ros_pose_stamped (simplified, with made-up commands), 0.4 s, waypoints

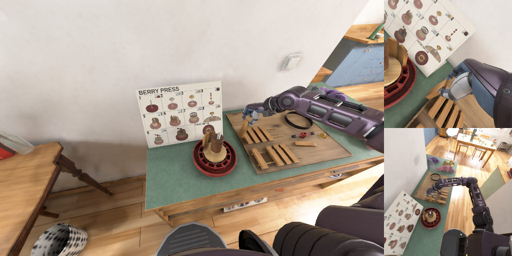R 490 -342 974, -2 9 -100, 97 26 0, 12, tips 14 23 104, 13 56 105, 5 38 53, -8 35 47, -19 35 43. Base. Camera 128 -19 1380, 67 -13 -74, -19 -98 0
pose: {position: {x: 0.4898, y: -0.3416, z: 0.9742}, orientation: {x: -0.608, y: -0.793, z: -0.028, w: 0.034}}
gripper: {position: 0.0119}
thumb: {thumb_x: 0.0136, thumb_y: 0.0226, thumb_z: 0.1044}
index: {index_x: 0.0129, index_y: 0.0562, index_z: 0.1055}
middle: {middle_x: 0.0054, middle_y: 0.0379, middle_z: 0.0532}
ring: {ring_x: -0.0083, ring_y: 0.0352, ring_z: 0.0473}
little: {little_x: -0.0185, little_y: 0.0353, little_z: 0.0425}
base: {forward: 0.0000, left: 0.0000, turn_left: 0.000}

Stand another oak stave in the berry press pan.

pose: {position: {x: 0.4865, y: -0.2488, z: 0.9770}, orientation: {x: -0.338, y: -0.940, z: -0.020, w: 0.044}}
gripper: {position: 0.0000}
thumb: {thumb_x: 0.0145, thumb_y: 0.0349, thumb_z: 0.1013}
index: {index_x: 0.0143, index_y: 0.0446, index_z: 0.1017}
middle: {middle_x: 0.0054, middle_y: 0.0380, middle_z: 0.0531}
ring: {ring_x: -0.0083, ring_y: 0.0360, ring_z: 0.0465}
little: {little_x: -0.0183, little_y: 0.0353, little_z: 0.0424}
base: {forward: 0.0000, left: 0.0002, turn_left: 0.000}
